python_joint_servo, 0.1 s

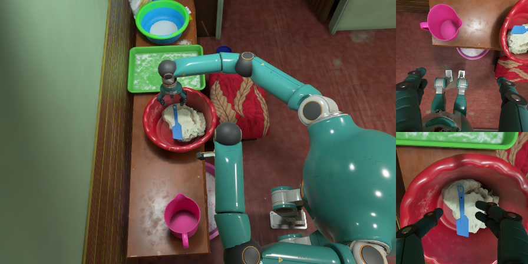R joints 81 74 -40 62 -101 91 0, 594 -497 146, -4 -2 -100, -100 -7 4, 60, tips 0 -44 146, 12 32 147, -12 32 147. L joints 140 32 -71 92 -73 98 3, 431 -87 370, 0 0 -100, 0 -100 0, 126, tips 0 75 145, 12 -74 147, -12 -74 147. Torso joints 254. Camera 530 312 1382, -2 -47 -88, -100 5 0
right.servo_j([1.420, 1.299, -0.698, 1.084, -1.767, 1.588, 0.009])
right.gripper.move(0.060)
right.move_thumb(0.000, -0.044, 0.146)
right.move_index(0.012, 0.032, 0.147)
right.move_middle(-0.012, 0.032, 0.147)
left.servo_j([2.445, 0.550, -1.237, 1.607, -1.281, 1.702, 0.059])
left.gripper.move(0.126)
left.move_thumb(0.000, 0.075, 0.145)
left.move_index(0.012, -0.074, 0.147)
left.move_middle(-0.012, -0.074, 0.147)
torso.move(0.254)

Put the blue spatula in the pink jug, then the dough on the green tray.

right.servo_j([1.402, 1.284, -0.705, 1.072, -1.774, 1.558, 0.004])
right.gripper.move(0.043)
right.move_thumb(0.000, -0.034, 0.146)
right.move_index(0.012, 0.024, 0.147)
right.move_middle(-0.012, 0.024, 0.147)
